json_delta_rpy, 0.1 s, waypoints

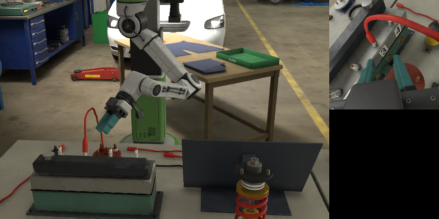R 820 -41 982, 63 -48 -61, -71 -68 -19, 36. Base. Camera 2138 318 1578, -93 -9 -36, -10 100 -1

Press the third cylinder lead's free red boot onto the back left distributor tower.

{"arm": {"position": {"x": -69.5, "y": -4.6, "z": -34.2}, "rotation": {"roll": -0.3, "pitch": 4.6, "yaw": 12.8}}, "base": {"forward": 0.4, "left": 0.3, "turn_left": 0.0}}
